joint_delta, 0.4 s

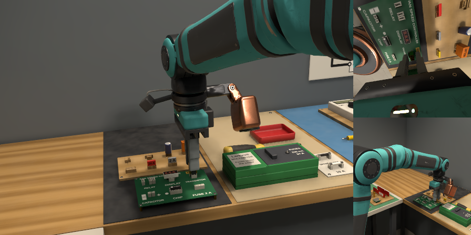R joints 13 8 98 0 74 97, 713 -148 46, -1 1 -100, 94 -35 -1, 20. Camera 126 219 391, 82 -47 -33, -51 -86 -6

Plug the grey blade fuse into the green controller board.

R497508460500532503500
